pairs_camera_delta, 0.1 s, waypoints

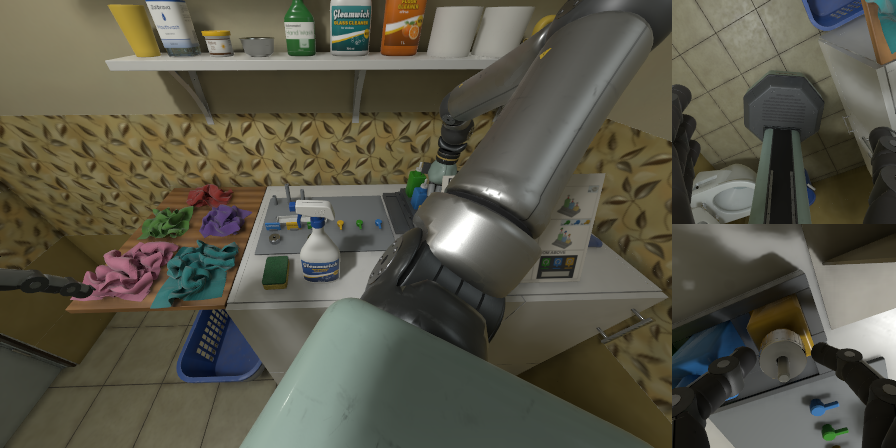R 315 -73 740, -1 75 66, -26 64 -73, 41, tips 0 -30 145, 23 103 129, 0 28 146, -23 102 129. L -392 134 261, 0 74 67, 49 -59 64, 126, tips 0 76 145, 23 -74 147, 0 -74 147, -23 -74 147. Base. Head -61 42. Camera 1408, 0 -74 -68

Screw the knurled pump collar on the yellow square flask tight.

R: position x=+1 y=+0 z=+0 rotation rx=-0.1 ry=-7.3 rz=-6.8 grip=+1 thumb thumb_x=+0 thumb_y=+1 thumb_z=+0 index index_x=+0 index_y=+0 index_z=+0 middle middle_x=+0 middle_y=+0 middle_z=+0 ring ring_x=+0 ring_y=-1 ring_z=+0 | L: position x=+0 y=+0 z=+0 rotation rx=+0.1 ry=+0.0 rz=+0.0 | base forward=+0 left=+0 turn_left=+0.0 | head pan=+0.5 tilt=-0.2
